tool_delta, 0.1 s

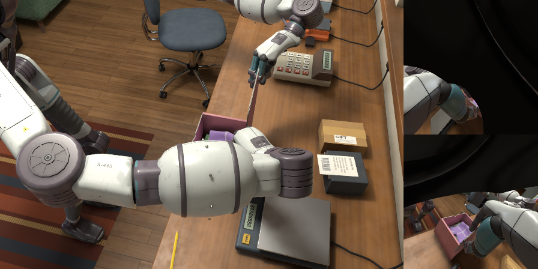R 104 761 580, -9 96 28, -27 -29 92, 16, tips 22 33 153, 23 84 155, 9 55 92. L 180 758 894, -21 95 -21, 67 30 68, 15, tips 21 -33 154, 23 -82 155, 8 -54 93. Base. Camera 1743, 0 75 66, 100 0 0

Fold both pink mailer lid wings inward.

R501501500498497509496t500502500i500498500m500500501 L502498500501497490494t500495499i500505499m500500498 B500500500
